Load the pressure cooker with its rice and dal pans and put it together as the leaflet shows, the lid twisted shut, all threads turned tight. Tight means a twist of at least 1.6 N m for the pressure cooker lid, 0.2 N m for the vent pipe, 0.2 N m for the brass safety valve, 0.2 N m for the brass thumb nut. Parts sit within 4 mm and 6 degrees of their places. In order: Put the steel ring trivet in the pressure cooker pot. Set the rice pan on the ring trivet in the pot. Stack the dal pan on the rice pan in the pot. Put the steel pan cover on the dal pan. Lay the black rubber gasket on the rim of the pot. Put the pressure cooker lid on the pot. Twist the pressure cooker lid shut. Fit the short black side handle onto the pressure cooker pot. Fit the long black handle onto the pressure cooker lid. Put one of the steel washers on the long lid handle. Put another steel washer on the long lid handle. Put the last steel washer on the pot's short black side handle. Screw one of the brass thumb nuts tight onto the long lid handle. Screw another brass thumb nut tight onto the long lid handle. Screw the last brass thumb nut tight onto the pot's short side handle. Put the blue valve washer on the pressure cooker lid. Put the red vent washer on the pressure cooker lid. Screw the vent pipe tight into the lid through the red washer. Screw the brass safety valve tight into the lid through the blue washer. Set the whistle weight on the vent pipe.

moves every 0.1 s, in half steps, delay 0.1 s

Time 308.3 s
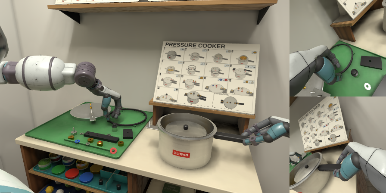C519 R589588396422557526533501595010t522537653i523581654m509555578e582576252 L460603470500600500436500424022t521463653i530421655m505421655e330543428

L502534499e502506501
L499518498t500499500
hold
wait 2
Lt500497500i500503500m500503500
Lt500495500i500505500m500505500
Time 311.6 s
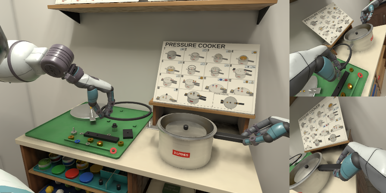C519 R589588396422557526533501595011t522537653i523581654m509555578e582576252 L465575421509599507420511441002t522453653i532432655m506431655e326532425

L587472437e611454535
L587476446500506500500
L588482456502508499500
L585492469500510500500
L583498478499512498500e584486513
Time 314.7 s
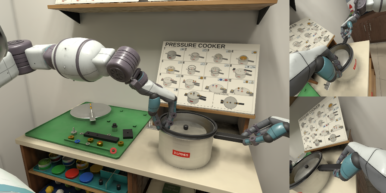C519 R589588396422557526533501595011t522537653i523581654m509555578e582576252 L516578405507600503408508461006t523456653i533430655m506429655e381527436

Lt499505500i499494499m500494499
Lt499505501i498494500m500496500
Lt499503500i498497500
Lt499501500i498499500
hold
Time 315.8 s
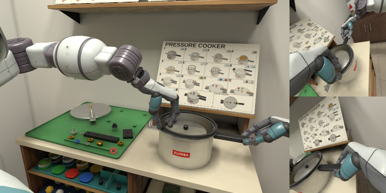C519 R589588396422557526533501595011t522537653i523581654m509555578e582576252 L521574405507600503409507460018t521462653i530424654m506424655e385524435

L606492503499496504500e607490484
L617502504499496504500t500499500e618494477
L619500503499494502500e614494471
L617502504499494502500e615498465
L618498506501494502500e613498459
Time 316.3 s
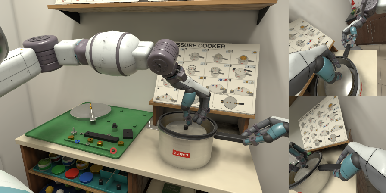C519 R589588396422557526533501595011t522537653i523580654m509555578e582576253 L549573406502600500410502456016t521460653i530424654m506424655e414522429

L615504504501496502500e606504457
L608508502501496502500
L577524502
L543540499
L517530502501498498500
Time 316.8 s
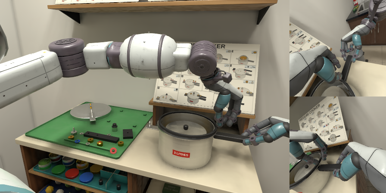C519 R589588396422557526533501595011t522537653i523581654m509555578e582576253 L572578407499600500411499454016t521460653i530424654m506424655e436526420

hold
hold
hold
hold
L498502501
L496502501
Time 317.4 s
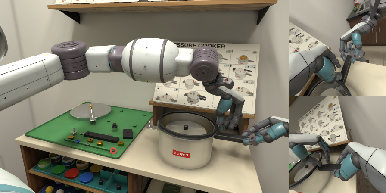C519 R589588396422557526533501595011t522537653i523581654m509555578e582576252 L573579407500600500412500453016t521460653i530424654m506424655e436526420

L495500503
L495500503
L494500502
L494500502
L494500502
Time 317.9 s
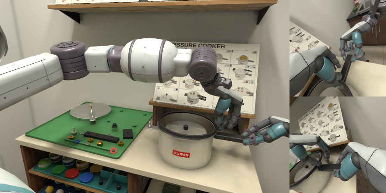C519 R589588396422557526533501595011t522537653i523581654m509555578e582576252 L571579407500600500412500453016t521460653i530424654m506424655e435527420

L494500502
L500500500
Lt499503501
hold
hold
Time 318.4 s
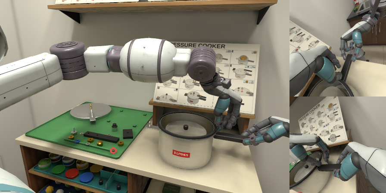C519 R589588396422557526533501595011t522537653i523581654m509555578e582576252 L571579407500600500412500453015t522459653i530424654m506424655e435527420

hold
Lt499503501
L500500500
L502496499
L504490499
L504476499t499503500
L502462499t500500499
L502456499t500499499
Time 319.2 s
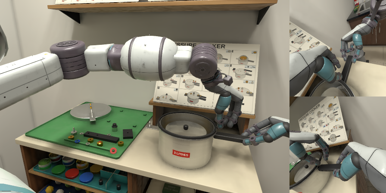C519 R589588396422557526533501595011t522537653i523581654m509555578e582576252 L572575407500600500412500453018t521462654i530424654m506424655e436525420

L500460500t500498500
L500476500t500499500
hold
hold
hold
Lt500505501i499494502m500503498
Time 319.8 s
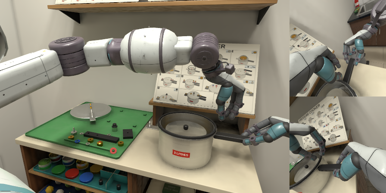C519 R589588396422557526533501595011t522537653i523581654m509555578e582576252 L572569407500600500412500453016t521460653i530424654m506424655e436523419

Lt499520503i497477504m501515484
Lt500536502i495464502m502522463
Lt501540499i493458496m502516452
Lt501532496i494471494m501505464
Lt500519496i497485496m501501481
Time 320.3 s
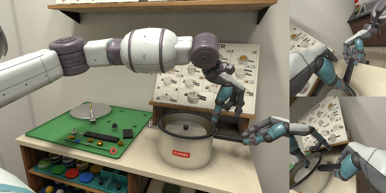C519 R589588396422557526533501595011t522537653i523581654m509555578e582576252 L572569407500600500412500453074t522505654i522375654m508446603e436523419

Lm500501493
Lm500499494
hold
L496500501t500499500i500501500
L469502506500504500500t500496501i500504501e467496517
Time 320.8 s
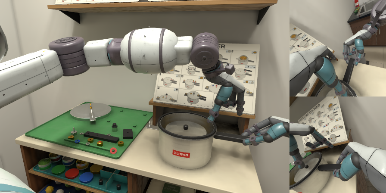C519 R589588396422557526533501595011t522537653i523581654m509555578e582576252 L572569407500600500412500453085t521513652i522371653m508445593e436523419

L434504516500506500500t500493501i499507502e433496535
L404506528499508498500t500491501i500509502e403504549
L390508531498510501500t500490501i500511501e389512550
L387510534498510501500t500490500i500511500e384512546
L390510538499510502500t500489500i500509500e388514538
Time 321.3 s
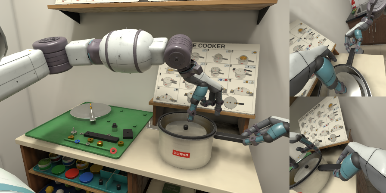C519 R589588396422557526533501595011t522537653i523581654m509555578e582576252 L549571413501600501408501460063t521499654i521386655m508445593e412524430

L394508551499510502500t500490500i500509500e387516532
L399508562498508501500t500492498i500510495e393522527
L403512570498508501500t501491493i501509491e394522520
L408510572499508502500t502490486i502508487e400520514
L410510574499506502500t502490482i502508485e404524511
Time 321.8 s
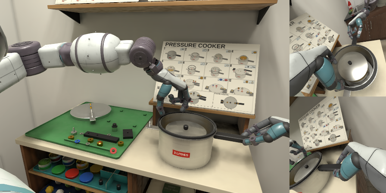C519 R589588396422557526533501595011t522537653i523581654m509555578e582576252 L522574429501600500406501467038t523482646i523403645m508445593e384529436

L411506576498506501500t501493487i502508490e404520505
L408512574499506502500t501493494i502509495
L408510574499508502500t500491498i501509499
L410510574500508500500t500491500i501505500e414522494
Rt502529490 L411510576500506500500t500494500i501505500e419518491
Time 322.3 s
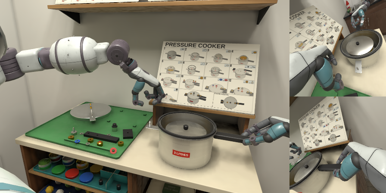C519 R589588396422557526533501595011t522537653i523580654m509555578e582576252 L499576448501600500404501473018t524469633i526416635m508445593e360535436

L410510574501506502500t500499500i500504500e425522489
L410508574499506502500t500500499i500503500e430522488
L410512572499506502500t500499500e432520485
L410508574500506500500t500497500e440516485
L410510574500508500500t500499499i500503499m500500499e444514484
